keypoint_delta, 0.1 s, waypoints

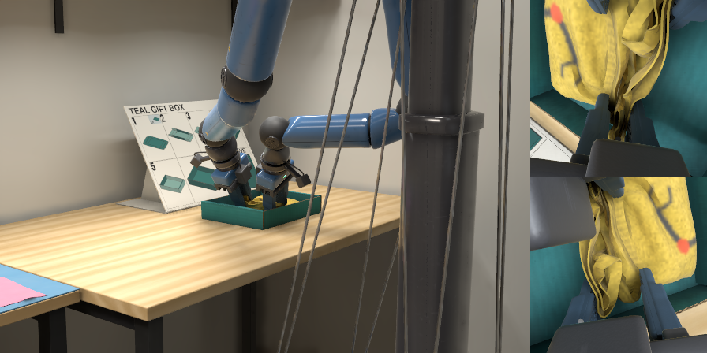R 27 376 1807, 1 85 52, 55 -44 71, 42. L -52 376 1865, 29 84 46, -51 54 -66, 20. Base. Camera 414, 0 17 99, 100 0 0

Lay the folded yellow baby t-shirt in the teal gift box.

R505495503482504485490508495 L505496501472517476500499512 B500500500
